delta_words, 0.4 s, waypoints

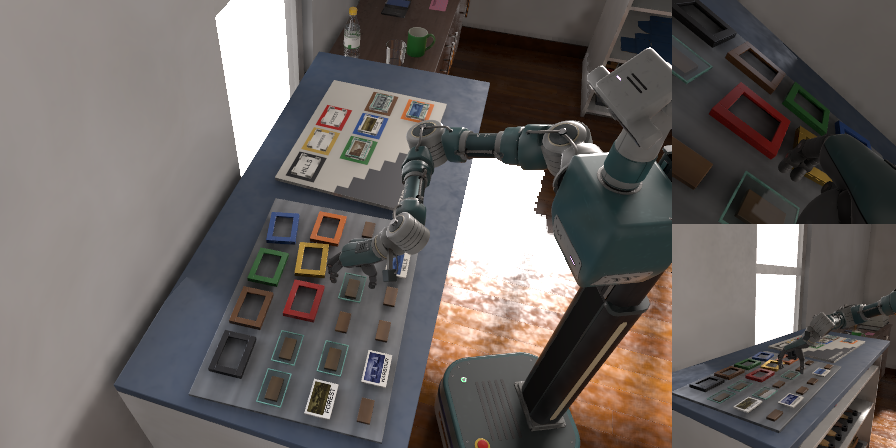R 54 1098 784, -3 100 2, -97 -3 24, 76, tips 15 1 125, 24 92 125, 6 92 125, -10 40 66, -22 39 60. Base. Camera 1144, 1 75 66, 100 -1 0

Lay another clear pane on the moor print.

R left 1 down 20 close 16t500507500i500488500m500490500r500500500l500500500 B500500500
